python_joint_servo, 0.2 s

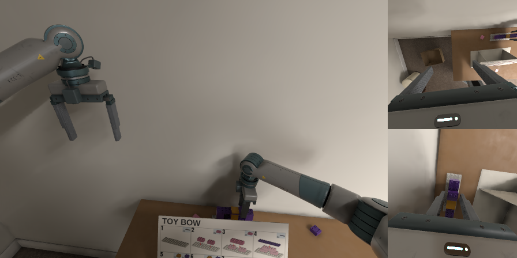R joints 61 33 -74 86 -114 88 -36, 646 -204 870, 0 0 -100, -100 7 0, 48. L joints 98 47 -70 96 -81 115 -128, 599 313 1278, 0 0 -100, 0 -100 0, 128. Torso joints 818. Base. Camera 148 2 1568, 86 1 -50, 2 -100 0
right.servo_j([1.062, 0.570, -1.289, 1.502, -1.995, 1.532, -0.622])
right.gripper.move(0.048)
left.servo_j([1.718, 0.815, -1.219, 1.669, -1.414, 2.013, -2.235])
left.gripper.move(0.128)
torso.move(0.818)
base.move(0.000, 0.000, 0.000)

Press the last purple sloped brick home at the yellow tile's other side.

right.servo_j([1.086, 0.588, -1.278, 1.540, -1.972, 1.566, -0.612])
base.move(0.000, 0.000, -0.001)
